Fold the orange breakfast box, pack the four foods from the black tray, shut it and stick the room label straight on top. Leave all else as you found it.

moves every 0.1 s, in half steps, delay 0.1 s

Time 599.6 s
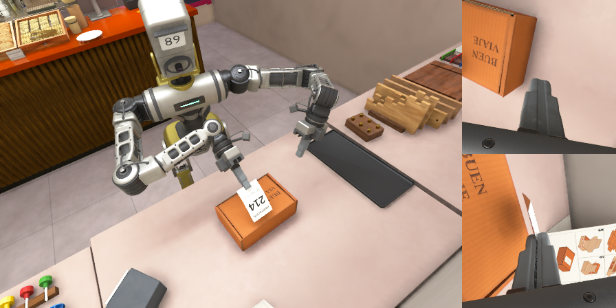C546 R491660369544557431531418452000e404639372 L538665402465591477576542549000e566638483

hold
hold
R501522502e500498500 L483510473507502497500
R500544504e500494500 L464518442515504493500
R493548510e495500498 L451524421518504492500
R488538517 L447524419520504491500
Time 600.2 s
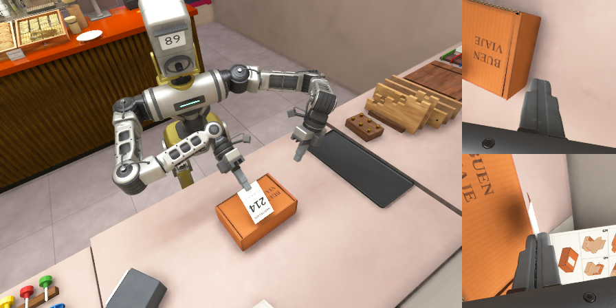C546 R491666369544557431531418452000e404638372 L533668394467593484578536551000e564643466

R486536522e501506502 L446524417520504491500
R487536519e503496501 L444524416520504491500
R490536516e502498499 L439524420518502492500e443482394
R492534512 L433522425515502493500e439478407
R495528509 L423520434506502495500e440486422
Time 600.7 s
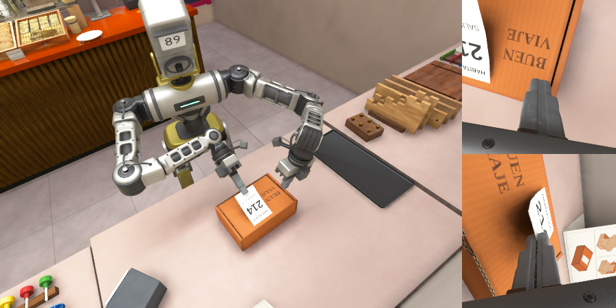C546 R488676374544557431531418452000e404640372 L518674373474597503582520553000e549641435

R498524505e502498499 L417518444
R499514503 L424516456500500500500
L438512465
L462506480
L486502493
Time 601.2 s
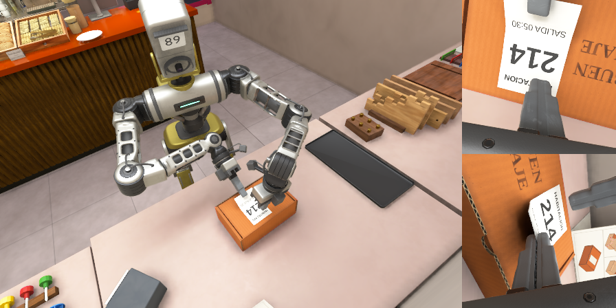C546 R488680375544557431531418452000e404639372 L499678360476597506583518553000e537641423

hold
hold
L501514502
L500528500
L500534500
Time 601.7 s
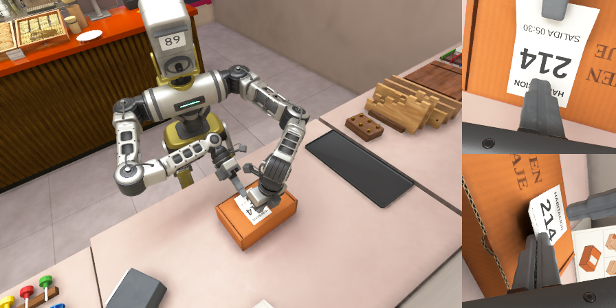C546 R488680375544557431531418452000e404639372 L498681360476597505583518553000e537642423

L500530500
L501518502
hold
hold
hold
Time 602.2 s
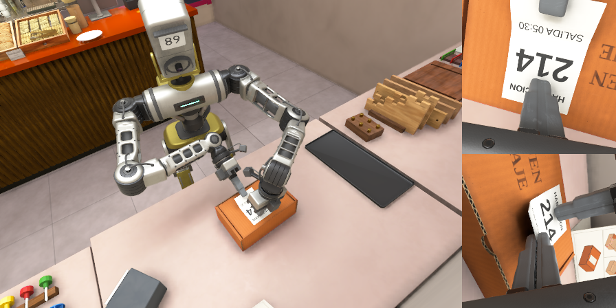C546 R488680375544557431531418452000e404639373 L498684360476597505583518553000e537644424

hold
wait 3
L500498500
L498486505504500500500
L484486527512502508500
L469494547522504514500
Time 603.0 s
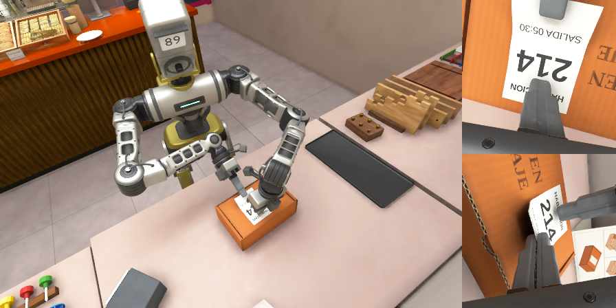C546 R488680375544557431531418452000e404639372 L497682362474596509583518553000e537643424

L476514538518504511500
L489522514
L499518503
R500500500500500500512
hold
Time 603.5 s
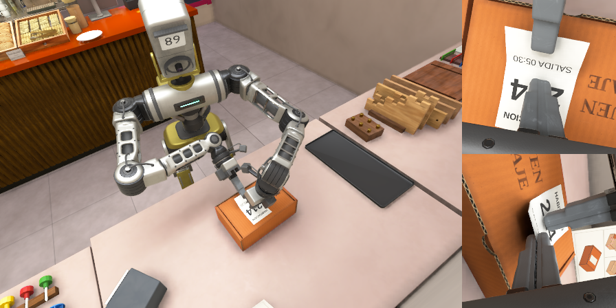C546 R488680375544558431531418452000e404639373 L494684367469594516583518553000e537645424

hold
hold
R499498503
R493492510
R488484517e501478497
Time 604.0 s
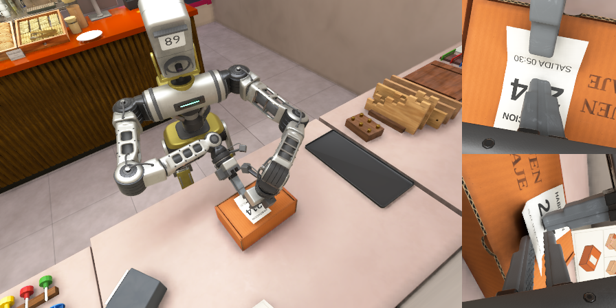C546 R487679376544557431531418452012e404639372 L494684367469594517583518553000e537645424

R481476526e508458498
R477474537500500500509e510448498
R464482547500496500500e507448501 Le500504500
R453494550500492500523e501448502 L502510499
R454496530500488500500e476460496 L502498499
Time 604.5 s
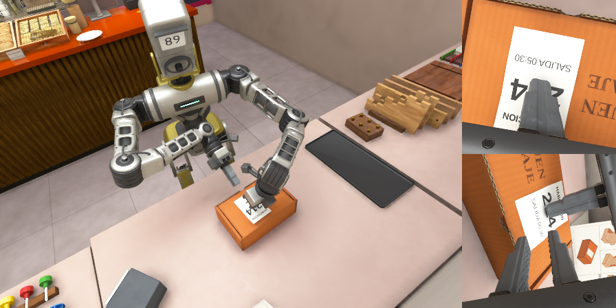C546 R479674387547557432532418453044e405627372 L494684367469594517583518553000e537645424

R462496504501486502516 L497486503499500498500
R473496490501488502500 L480486529488498492500
R480496490500490500500 L464496556478496486500
R488498492500492500500 L471512551482496489500
L486524522
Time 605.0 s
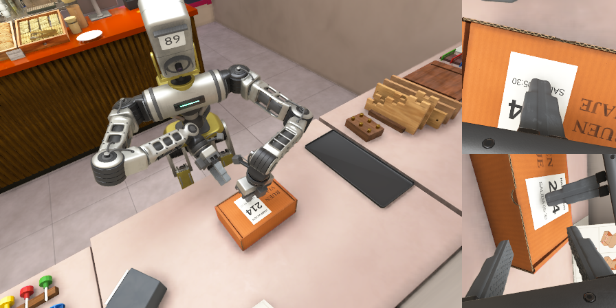C546 R472673386553557438537418457060e394623370 L488683376476597506583517553000e543646430

L497524503
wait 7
R501500497
hold
hold
L500488500
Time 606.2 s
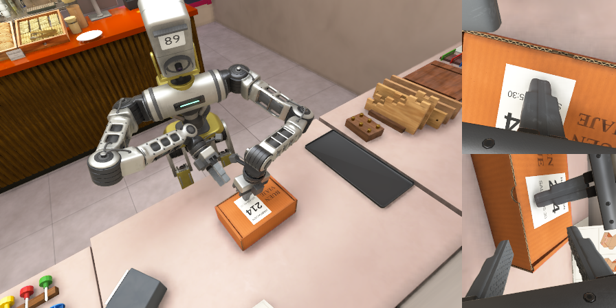C546 R472673386553557438538418457060e393623370 L488685376476597505583518553000e543647430

L504464500500500500513
R500498500 L520442510497500499500
L541436523497498497531
L557440533497498497500e544458539
L564446539495500498521
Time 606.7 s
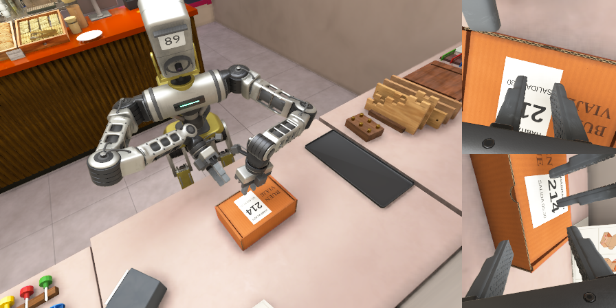C546 R472673386553557438538418457060e393622370 L494673379477597503583518553031e549640434

L567456544494500496500
L568464548496498495517
L566470547497498497500e538472564
L561472542497500497511e533470562
L552478536497500497500e527476554
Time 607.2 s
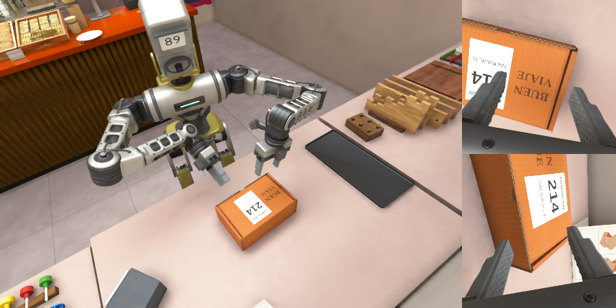C546 R472673386553557438538418457060e393622370 L512662391480598498583518553080e560633451

L541484527
L523490516499500498500
hold
hold
hold
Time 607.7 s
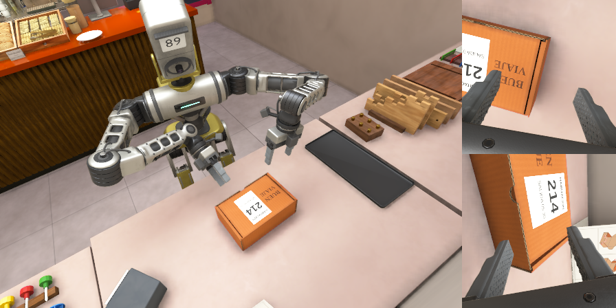C546 R472673386553557438538418457060e393623371 L519659396481598496583518553080e562631457

hold
L500500500
hold
hold
hold
